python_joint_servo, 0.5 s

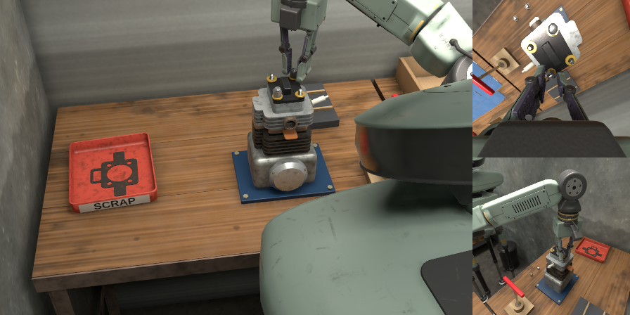R joints 50 118 -74 77 -65 110 78, 746 -53 242, 0 0 -100, 68 73 0, 21. Torso joints 606. Base. Camera -133 288 846, 73 -19 -66, -26 -97 -2
arm.servo_j([0.873, 2.055, -1.295, 1.340, -1.136, 1.915, 1.361])
arm.gripper.move(0.021)
torso.move(0.606)
base.move(0.000, 0.000, 0.000)

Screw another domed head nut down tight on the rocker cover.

arm.servo_j([0.856, 2.031, -1.271, 1.329, -1.164, 1.943, 1.094])
